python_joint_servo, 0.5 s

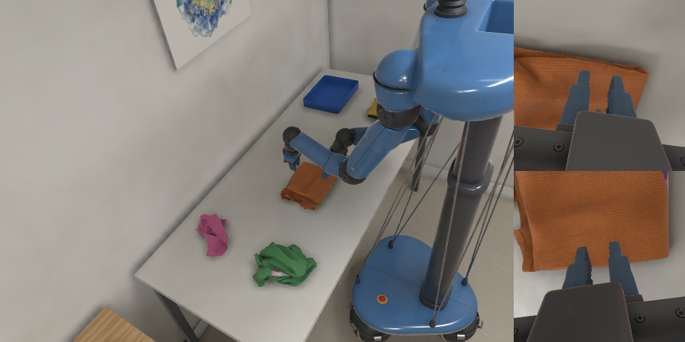R joints -41 -4 104 -9 -80 43, 410 24 885, 35 11 -93, -1 -99 -12, 23. L joints -18 18 78 8 -84 18, 562 29 883, 15 -20 -97, -1 -98 20, 23. Torso joints 772. Base. Camera -163 1108 2086, 49 -55 -68, -83 -54 -16
right.servo_j([-0.711, -0.072, 1.824, -0.152, -1.403, 0.743])
right.gripper.move(0.023)
left.servo_j([-0.309, 0.322, 1.354, 0.142, -1.467, 0.312])
left.gripper.move(0.023)
torso.move(0.772)
base.move(0.000, 0.000, 0.000)

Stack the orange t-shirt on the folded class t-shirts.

right.servo_j([-0.599, -0.134, 1.909, -0.118, -1.426, 0.627])
left.servo_j([-0.440, 0.383, 1.293, 0.022, -1.470, 0.438])
